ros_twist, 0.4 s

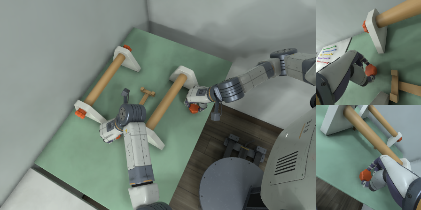R 413 -144 830, 0 0 -100, 100 10 0, 22, tips 15 20 125, 15 69 125, 7 44 67, -9 40 60, -21 40 54. L 651 111 829, 0 0 -100, -80 -61 1, 21, tips 15 -21 124, 16 -70 125, 7 -44 67, -10 -40 59, -21 -40 53. Base. Camera 330 239 1653, 25 -35 -90, -88 -48 -5

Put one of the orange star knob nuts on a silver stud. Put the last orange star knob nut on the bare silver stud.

right_twist: {linear: {x: 0.021, y: -0.036, z: 0.132}, angular: {x: 0.46, y: 0.18, z: -0.21}}
right_gripper: {position: 0.007}
right_thumb: {thumb_x: 0.000, thumb_y: 0.000, thumb_z: 0.000}
right_index: {index_x: 0.000, index_y: 0.000, index_z: 0.000}
right_middle: {middle_x: 0.000, middle_y: 0.000, middle_z: -0.010}
right_ring: {ring_x: 0.000, ring_y: 0.001, ring_z: -0.003}
right_little: {little_x: -0.001, little_y: 0.003, little_z: -0.006}
left_twist: {linear: {x: -0.037, y: 0.008, z: 0.055}, angular: {x: -0.46, y: 0.17, z: 0.15}}
left_gripper: {position: 0.007}
left_thumb: {thumb_x: 0.000, thumb_y: 0.000, thumb_z: 0.000}
left_index: {index_x: 0.000, index_y: 0.000, index_z: 0.000}
left_middle: {middle_x: 0.000, middle_y: -0.001, middle_z: -0.008}
left_ring: {ring_x: 0.000, ring_y: -0.002, ring_z: -0.003}
left_little: {little_x: -0.001, little_y: -0.002, little_z: -0.003}
cmd_vel: {linear: {x: 0.000, y: 0.000}, angular: {z: 0.000}}
